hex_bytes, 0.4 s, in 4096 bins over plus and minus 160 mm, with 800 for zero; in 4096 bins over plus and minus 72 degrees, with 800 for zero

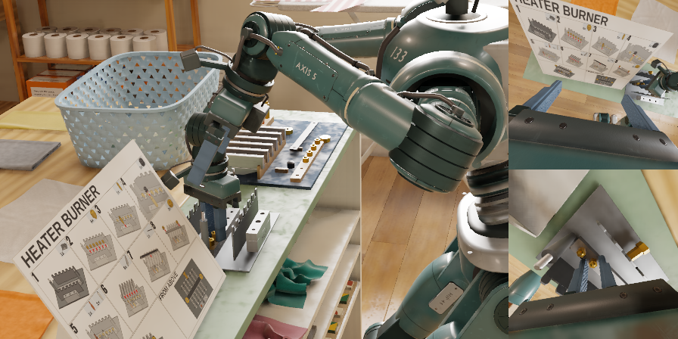R -116 754 1438, 0 100 0, -71 0 71, 21. L -92 477 1140, -46 88 11, 25 1 97, 110. Base. Camera 792, -2 40 92, 100 5 0

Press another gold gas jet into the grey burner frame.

7BD819601800800800CF8800800800800800800000800800800
